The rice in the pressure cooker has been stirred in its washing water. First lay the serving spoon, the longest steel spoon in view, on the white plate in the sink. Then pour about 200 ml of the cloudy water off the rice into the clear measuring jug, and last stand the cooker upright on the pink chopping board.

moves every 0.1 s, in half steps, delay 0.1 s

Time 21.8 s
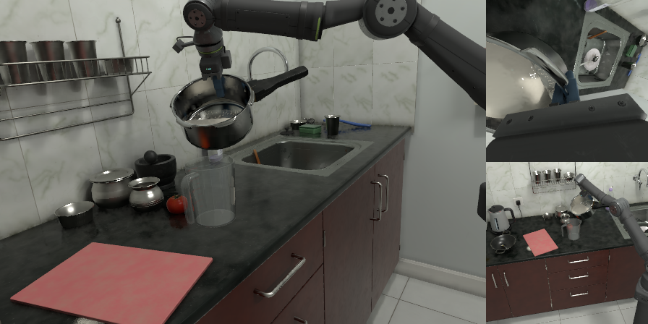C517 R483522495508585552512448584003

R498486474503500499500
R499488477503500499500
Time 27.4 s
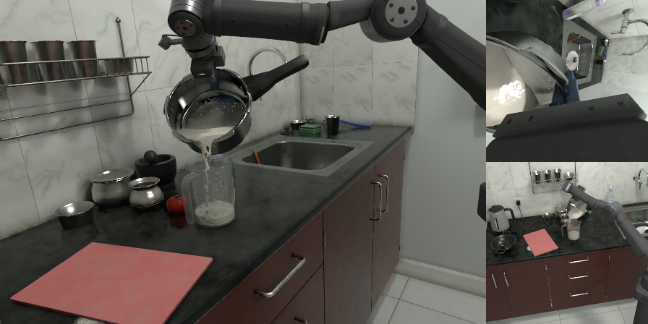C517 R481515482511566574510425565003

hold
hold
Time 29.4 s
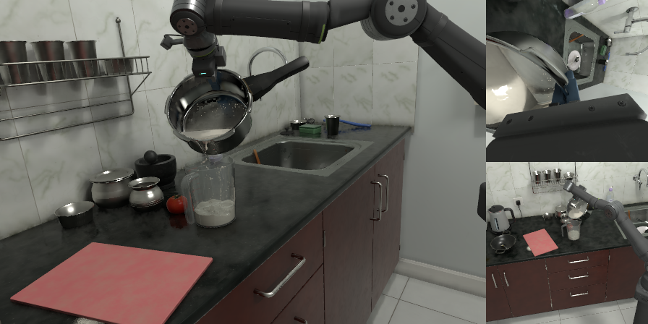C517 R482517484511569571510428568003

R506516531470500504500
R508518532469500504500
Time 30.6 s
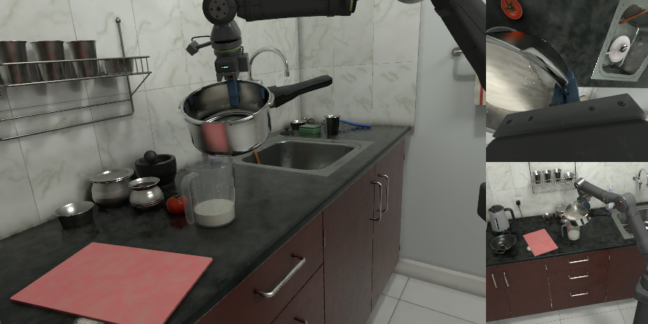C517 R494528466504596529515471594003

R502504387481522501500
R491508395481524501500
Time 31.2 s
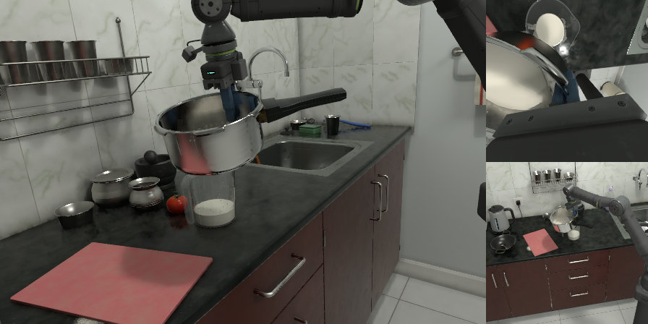C517 R491533436509598518542480589003

R474514434486526506500
R472516437486526506500
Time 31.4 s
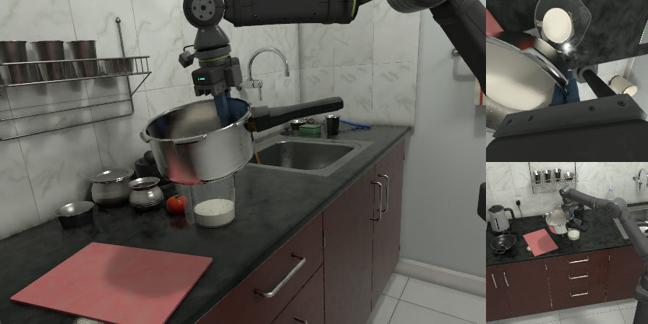C517 R489535429509599514551483584003

R470518441488526505500
R470520441488526505500
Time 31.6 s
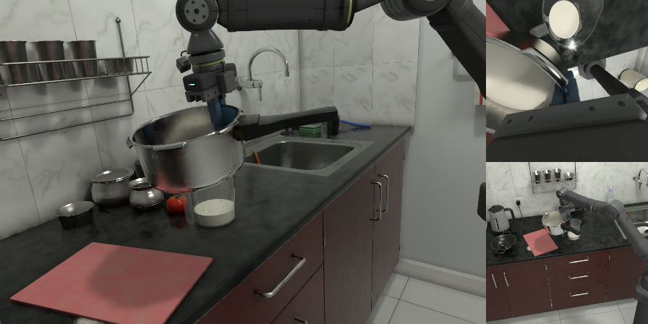C517 R486538423510599512560485578003

R471522444489526508500
R471524448488526509500
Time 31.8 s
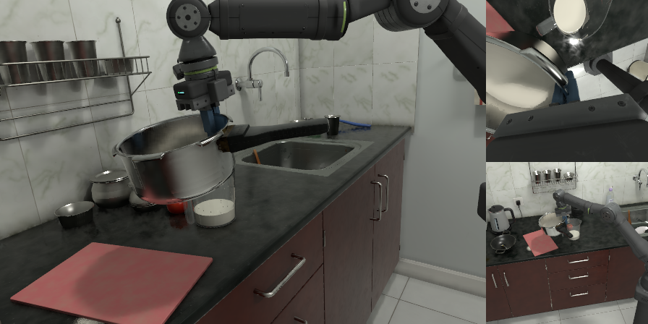C517 R483541417510599509568487572003

R473528449488526509500
R472530451488526509500
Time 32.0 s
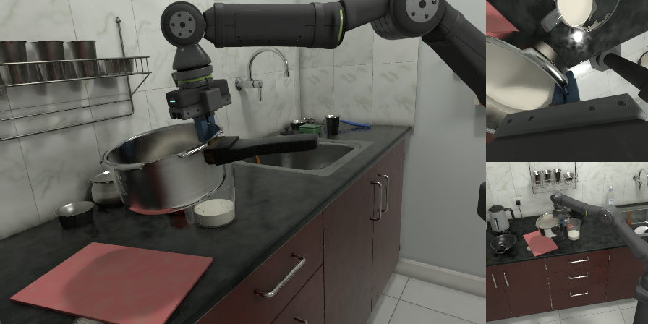C517 R480545411509599506576489564003

R473532454490524510500
R470536454490526510500
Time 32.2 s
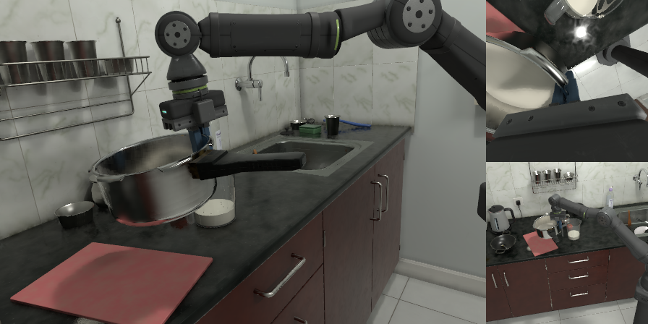C517 R478550406508600504582491557003

R472542455492526511500
R470548459491526513500
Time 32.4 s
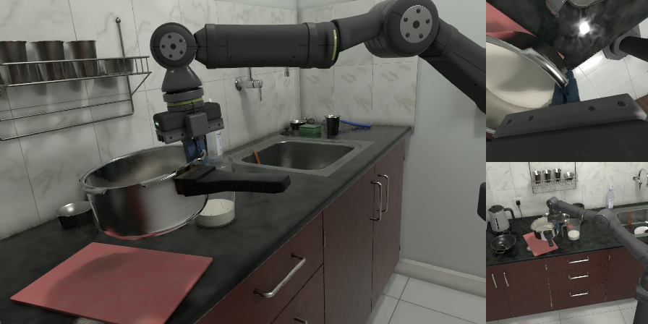C517 R476554403507600502586493550003

R472554460491524513500
R472560464491522513500
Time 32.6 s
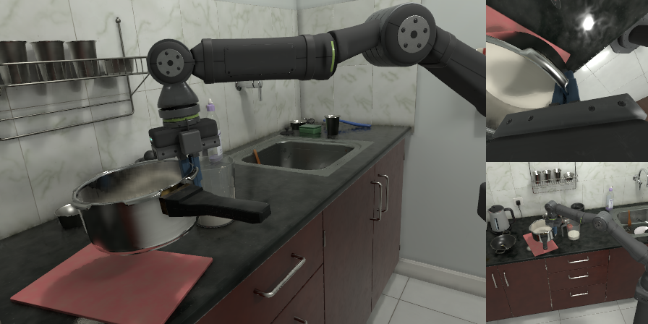C517 R472562397504600500592496538003

R475558471493520512500
R478554477496516512500
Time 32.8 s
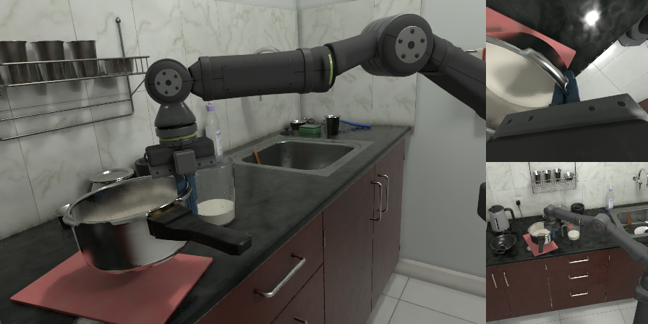C517 R470569394502600499595498531003

R483544486496510512500
R489534492
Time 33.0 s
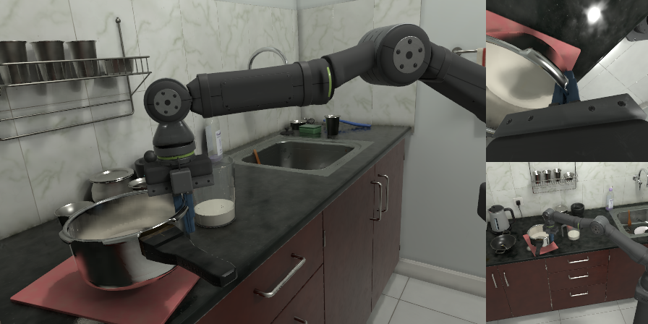C517 R469574393501600499596499527003

R491524495495502509500
R491518495
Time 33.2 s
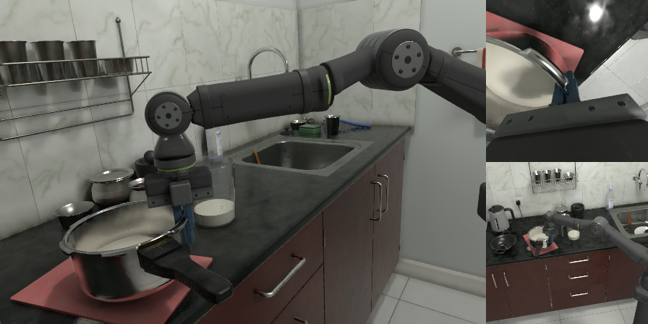C517 R469579392501600499597500526003

R492510498497502510500
R495508497
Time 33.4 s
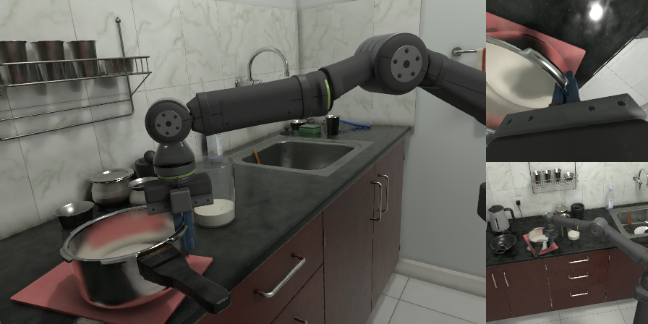C517 R468582392500600498597500525003

R496502498
R496502498
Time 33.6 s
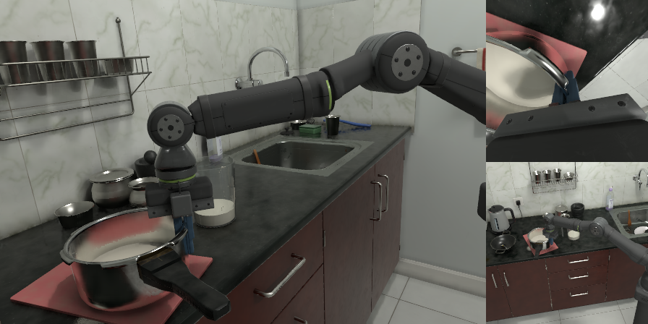C517 R468583392498600499597502525003

hold
hold
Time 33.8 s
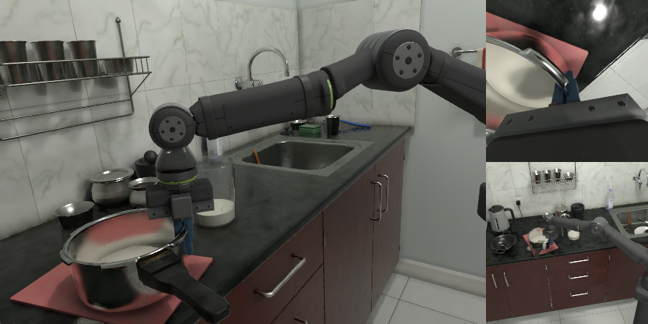C517 R468583392497600499597503525003

hold
R500492500
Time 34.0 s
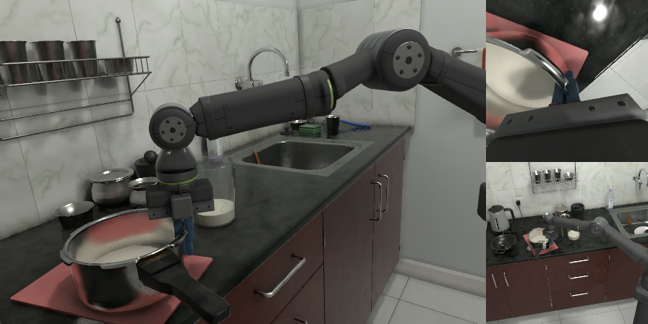C517 R468583392497600499597503525003

hold
hold
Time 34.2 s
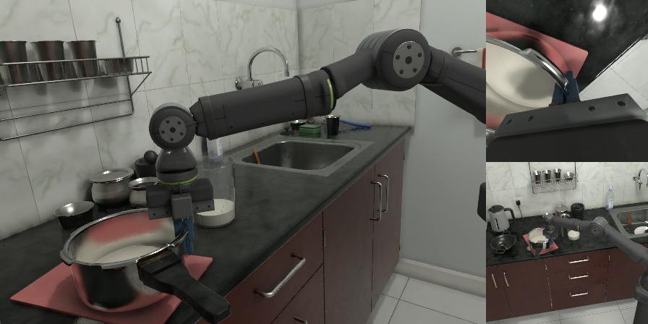C517 R468583392498600499597502525003

hold
R498502499502500501537
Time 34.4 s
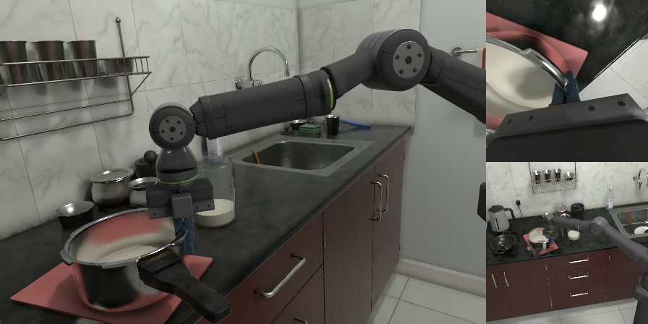C517 R468583392498600499597502525003

hold
hold
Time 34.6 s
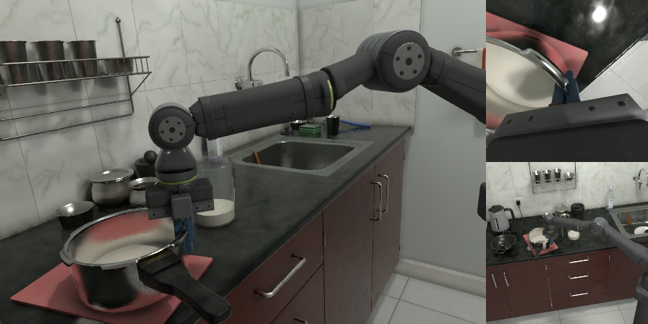C517 R468583391497600500597503525003

hold
hold
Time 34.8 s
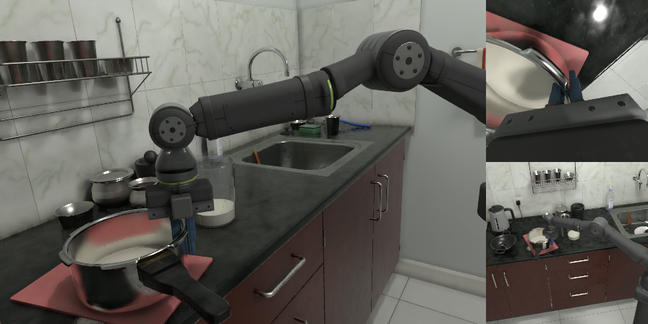C517 R468583392497600499597503525022

hold
hold
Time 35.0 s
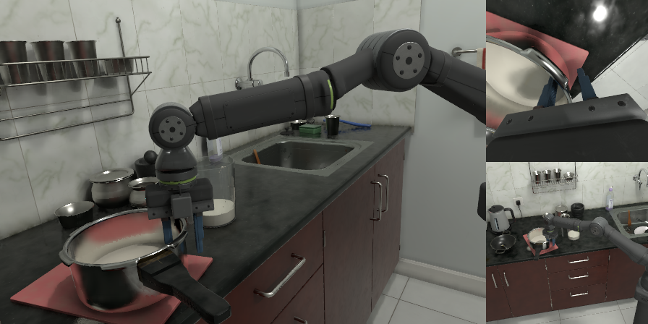C517 R468583392497600500597503525040

hold
hold
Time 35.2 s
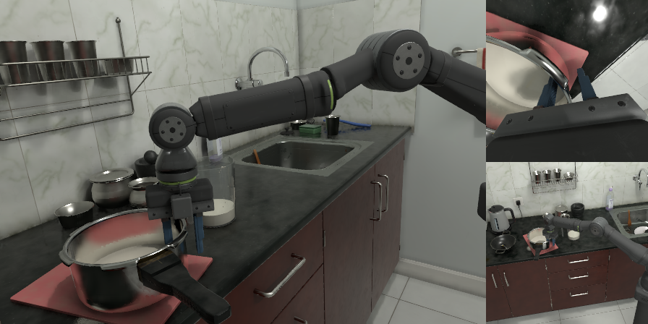C517 R468583392497600500597503525040

hold
hold
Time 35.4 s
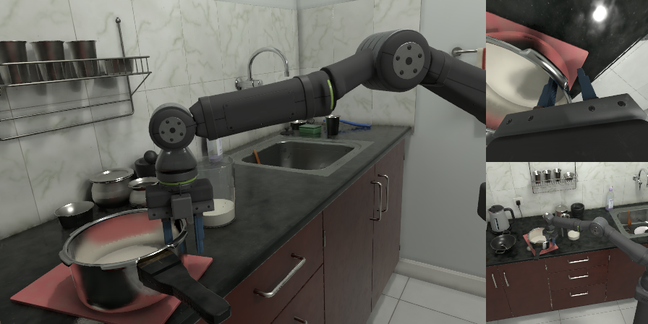C517 R468583392497600500597503525040

R499500502499500502500
hold
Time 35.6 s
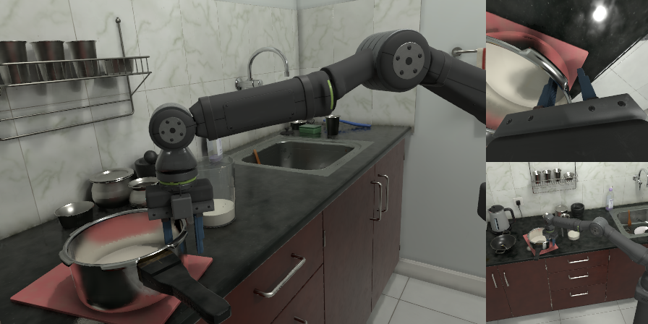C517 R468583392497600500597503525040

hold
R498500499
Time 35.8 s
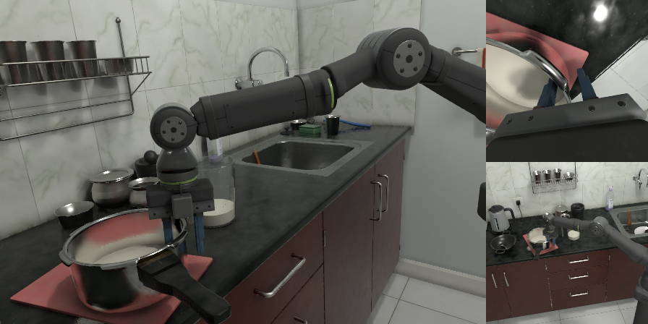C517 R468583392497600499597503525040

hold
R500498500500500500540
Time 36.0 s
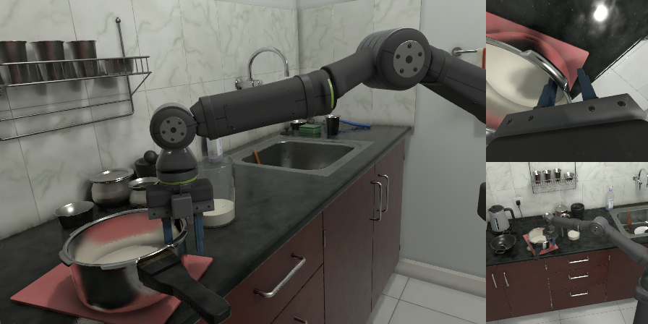C517 R467583392497600499597503525040

R501490498500500500540
R501476498500500500540
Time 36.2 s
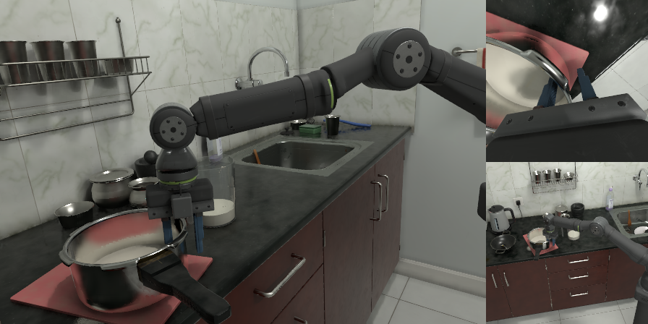C517 R468583392497600499597503525040

R500454500500500500540
R502430501500500500540
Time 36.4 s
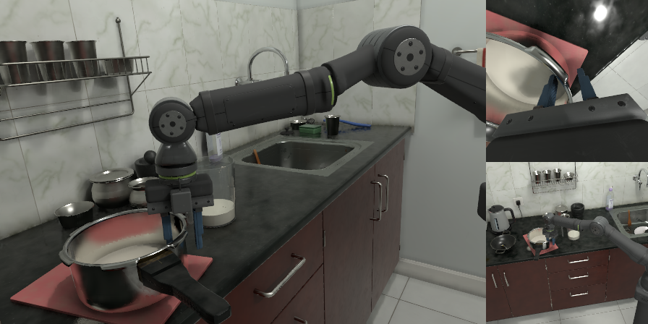C517 R468580392497600499597504525040

R504412500500500500540
R512400502500500500540
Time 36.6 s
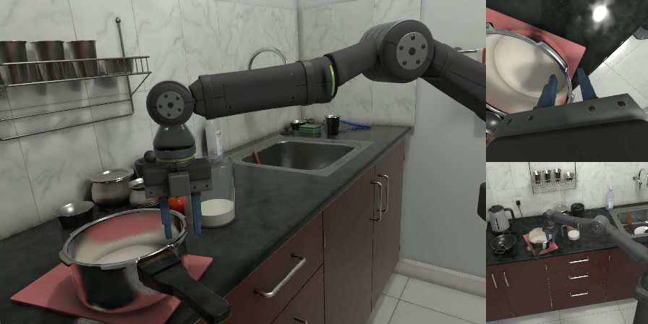C517 R468568392496600499597504525049

R528406506500500500540
R547414509500500500540
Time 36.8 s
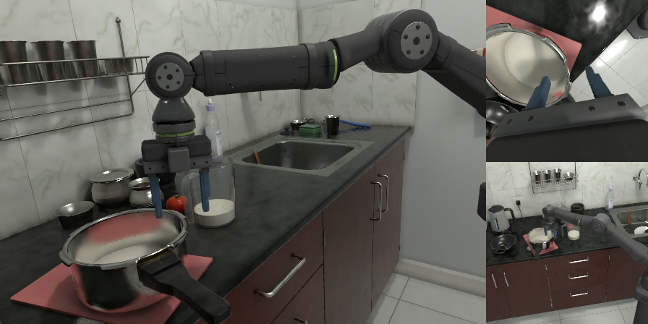C517 R469561392496600499597504525080

R566430513
R578438515
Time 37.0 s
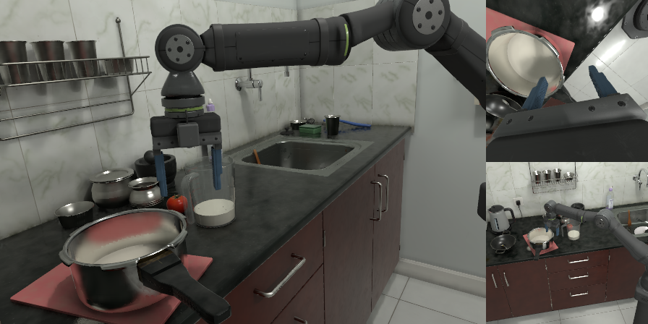C517 R475552393496600499597504525093

R576450516
R563464514
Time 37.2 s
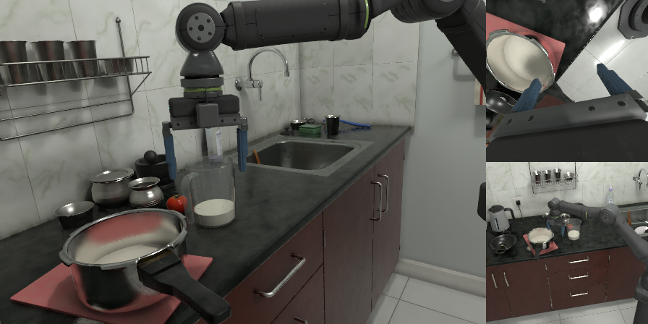C517 R486545395496600499597504525110

R543476509
R525486504
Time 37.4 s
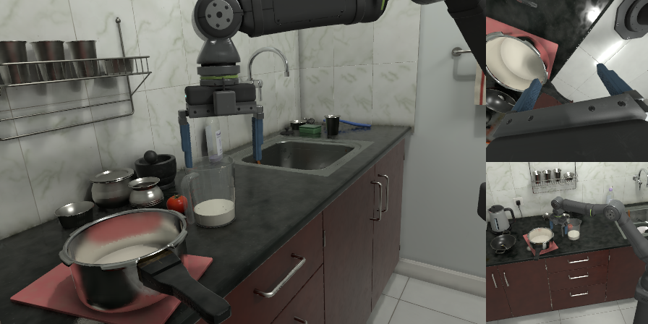C517 R490542396496600499597504525110

R511496501
hold
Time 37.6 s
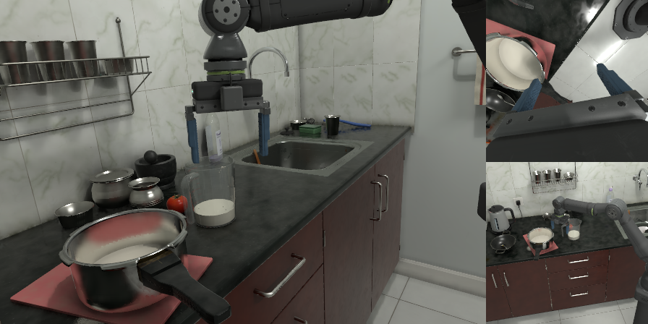C517 R492541397496600499597504525110

hold
hold
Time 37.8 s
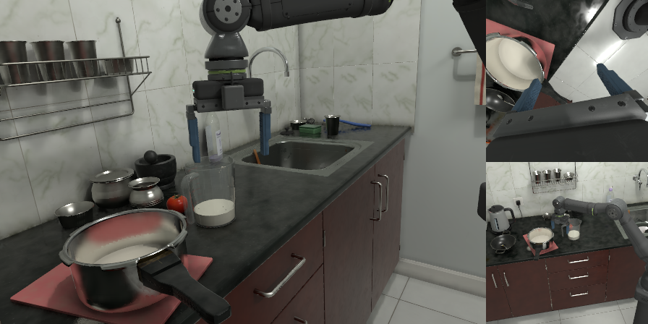C517 R492541397496600499597504525110

hold
hold
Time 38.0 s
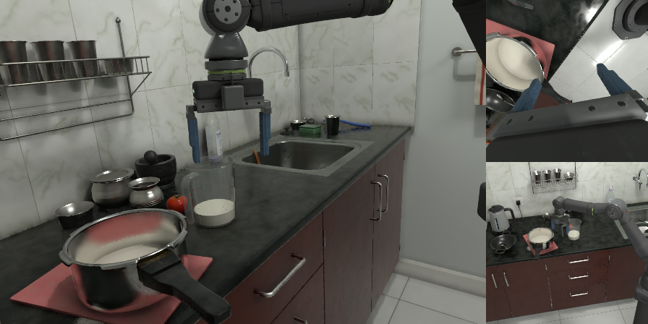C517 R492541397496600499597504525110

R497500501
hold
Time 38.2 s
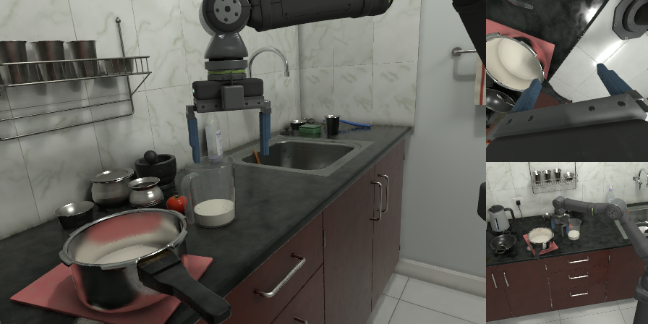C517 R492541397496600499597504525110

hold
R500498500
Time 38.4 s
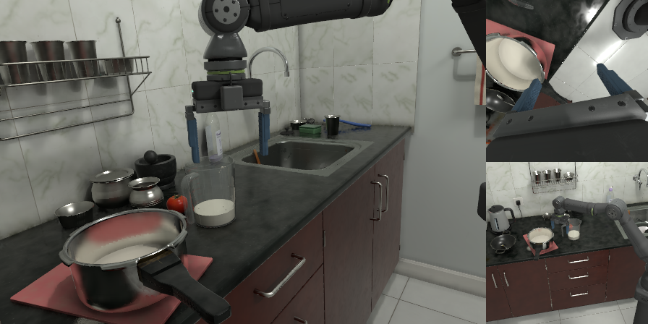C517 R492541397496600499597504525110

hold
hold
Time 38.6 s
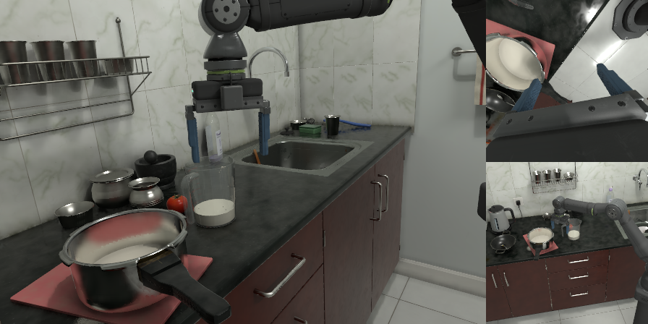C517 R492541397496600499597504525110

hold
hold
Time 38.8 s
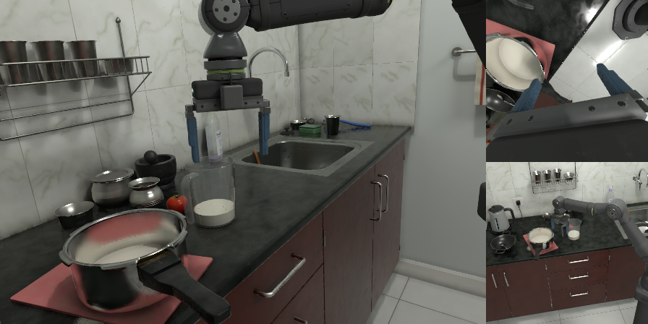C517 R492541397496600499597504525110

hold
hold
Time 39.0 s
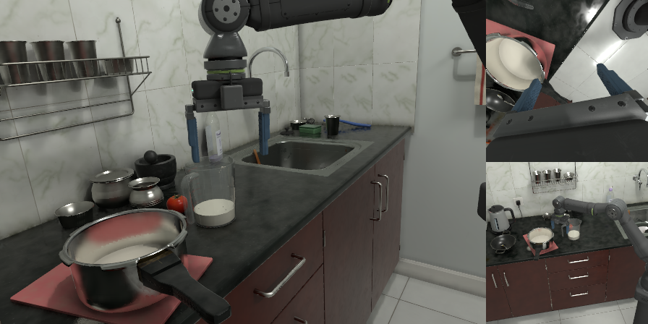C517 R492541397496600499597504525110

hold
hold
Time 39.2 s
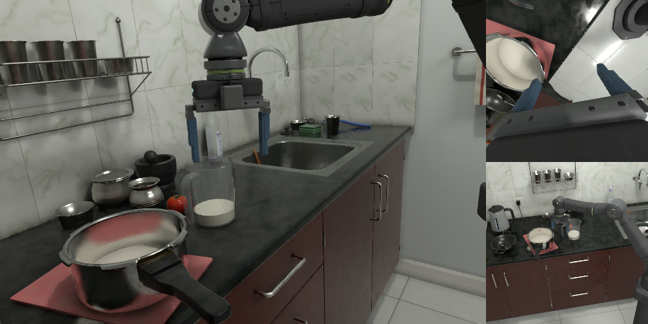C517 R492541397496600499597504525110

hold
hold
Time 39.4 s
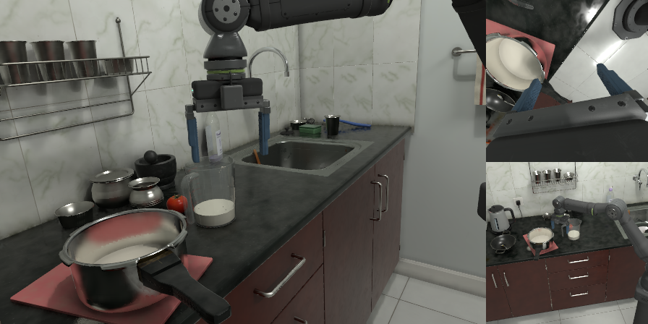C517 R492541397496600499597504525110

hold
hold
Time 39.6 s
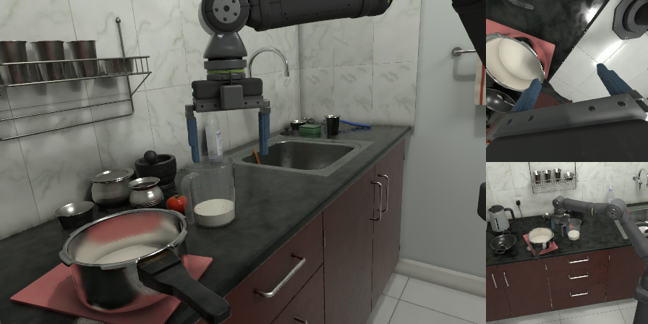C517 R492541397496600499597504525110

hold
hold
